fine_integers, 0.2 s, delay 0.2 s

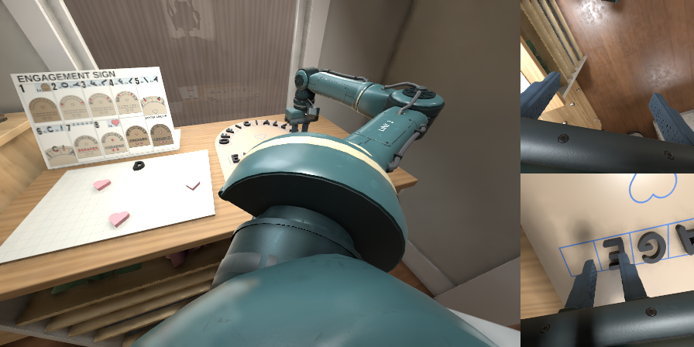R 103 -697 863, -1 0 -100, 79 61 -1, 28. L 378 175 1136, 0 0 -100, 0 100 0, 110. Base. Head -72 40. Camera 56 -81 1195, 24 -73 -64, -95 -31 0
10268,-69719,86325,-13826,-28105,79,2803,37792,17535,113575,-15,31416,-6,11000,0,0,0,-12535,7007

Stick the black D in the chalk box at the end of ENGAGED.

14580,-67099,88376,-13822,-28102,74,4403,37794,17545,113563,-19,31416,-7,11000,-12,-16,2,-12530,7006
